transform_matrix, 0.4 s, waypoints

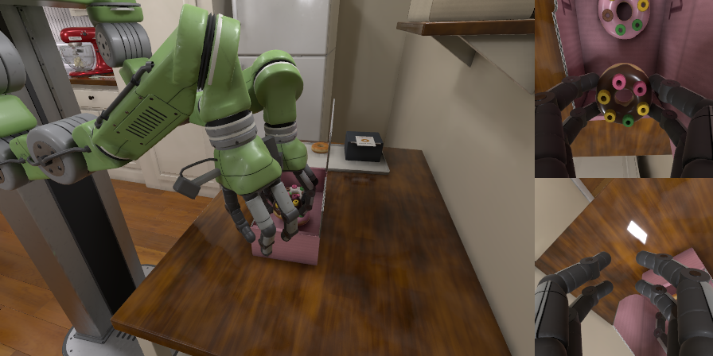R 597 -264 175, 24 0 -97, -73 66 -18, 26, tips 18 -21 147, 18 21 146, -18 21 147, -18 -21 147. L 601 -92 110, 8 0 -100, 100 -3 8, 50, tips 19 33 146, 18 -33 146, -18 -33 146, -18 34 146. Base. Camera 670 -565 444, -20 85 -49, 98 21 -3
right matrix: -0.642 -0.728 0.242 0.597 -0.751 0.661 -0.002 -0.264 -0.158 -0.183 -0.970 0.175; gripper: 0.026; thumb: 0.018 -0.021 0.147; index: 0.018 0.021 0.146; middle: -0.018 0.021 0.147; ring: -0.018 -0.021 0.147
left matrix: 0.027 0.996 0.082 0.601 1.000 -0.027 0.000 -0.092 0.002 0.082 -0.997 0.110; gripper: 0.050; thumb: 0.019 0.033 0.146; index: 0.018 -0.033 0.146; middle: -0.018 -0.033 0.146; ring: -0.018 0.034 0.146
base: 0.000 0.000 0.000

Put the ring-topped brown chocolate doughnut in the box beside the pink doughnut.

right matrix: -0.642 -0.728 0.242 0.596 -0.751 0.661 -0.004 -0.264 -0.157 -0.184 -0.970 0.175; gripper: 0.025; thumb: 0.018 -0.021 0.146; index: 0.018 0.021 0.147; middle: -0.018 0.020 0.146
left matrix: 0.030 0.996 0.080 0.603 1.000 -0.030 0.000 -0.091 0.003 0.080 -0.997 0.089; gripper: 0.036; thumb: 0.019 0.028 0.145; index: 0.018 -0.027 0.145; middle: -0.018 -0.026 0.145; ring: -0.018 0.027 0.145
